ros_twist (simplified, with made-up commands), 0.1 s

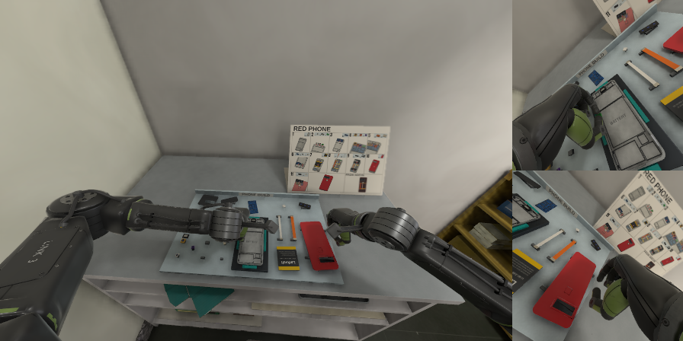R 425 -214 70, 1 1 -100, 99 14 1, 5, tips 17 33 106, 18 61 108, 6 44 75, -10 40 66, -21 39 60. L 431 72 41, -1 1 -100, -100 1 1, 0, tips 18 -35 106, 19 -54 108, 6 -44 68, -10 -41 61, -22 -40 55. Base. Camera 109 5 558, 79 6 -61, 7 -100 0

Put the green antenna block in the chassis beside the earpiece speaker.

right_twist: {linear: {x: 0.000, y: -0.004, z: -0.001}, angular: {x: 0.00, y: 0.00, z: 0.00}}
right_gripper: {position: 0.005}
right_thumb: {thumb_x: 0.000, thumb_y: 0.000, thumb_z: 0.000}
right_index: {index_x: 0.000, index_y: 0.000, index_z: 0.000}
right_middle: {middle_x: 0.000, middle_y: 0.000, middle_z: 0.000}
right_ring: {ring_x: 0.000, ring_y: 0.000, ring_z: 0.000}
right_little: {little_x: 0.000, little_y: 0.000, little_z: 0.000}
left_twist: {linear: {x: 0.140, y: -0.108, z: -0.006}, angular: {x: 0.00, y: 0.00, z: 0.00}}
left_gripper: {position: 0.000}
left_thumb: {thumb_x: 0.000, thumb_y: 0.000, thumb_z: 0.000}
left_index: {index_x: 0.000, index_y: 0.000, index_z: 0.000}
left_middle: {middle_x: 0.000, middle_y: 0.000, middle_z: 0.000}
left_ring: {ring_x: 0.000, ring_y: 0.000, ring_z: 0.000}
left_little: {little_x: 0.000, little_y: 0.000, little_z: 0.000}
cmd_vel: {linear: {x: 0.000, y: 0.000}, angular: {z: 0.00}}
